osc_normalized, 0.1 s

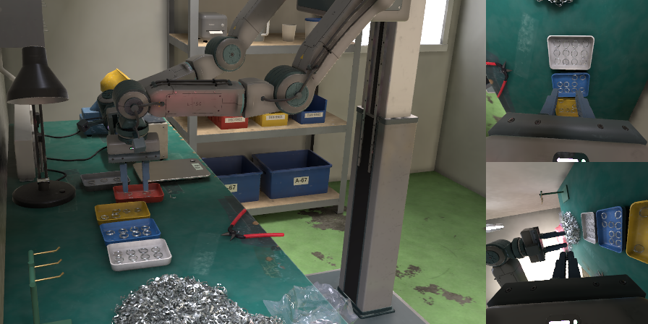R 680 57 194, 1 94 -34, -10 -33 -94, 4. L 679 196 161, -5 -14 -99, 99 -12 -3, 34. Camera 893 1412 657, -34 -88 -33, -94 35 4

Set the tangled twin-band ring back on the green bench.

[0.000, 0.000, 0.000, 0.000, 0.000, 0.000, 1.00, 0.003, -0.098, 0.054, -0.050, 0.017, 0.017, 0.38]
